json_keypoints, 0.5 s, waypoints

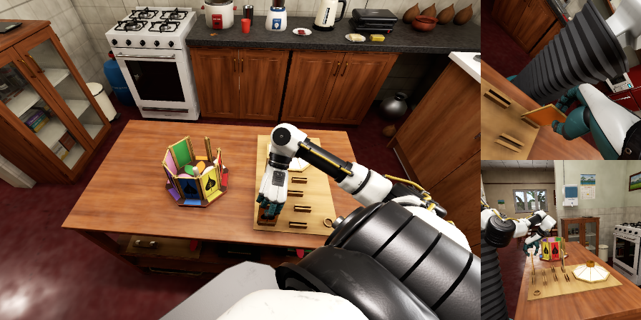R 258 -305 939, 8 20 -98, -76 64 7, 23, tips 15 28 124, 23 66 125, 6 65 126, -10 40 66, -21 39 59. Base. Head -35 50. Camera 53 -50 1542, 52 -37 -77, -58 -82 0
{"arm": {"points": [248.8, -329.2, 1056.4, 274.7, -318.8, 937.8, 242.2, -291.3, 940.8], "thumb": [14.7, 27.9, 124.1], "index": [23.3, 65.7, 125.4], "middle": [6.4, 65.5, 125.6], "ring": [-10.0, 40.3, 65.6], "little": [-21.3, 38.9, 59.5]}, "base": [0.0, 0.0, 0.000], "head": [-0.615, 0.874]}

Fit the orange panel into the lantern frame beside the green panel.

{"arm": {"points": [249.0, -329.0, 1056.7, 268.9, -313.6, 938.6, 248.4, -296.3, 940.5], "thumb": [14.8, 34.6, 124.1], "index": [23.3, 56.7, 125.5], "middle": [6.4, 54.5, 125.2], "ring": [-10.1, 40.8, 65.0], "little": [-21.5, 39.6, 58.7]}, "base": [-0.1, 0.0, 0.000]}
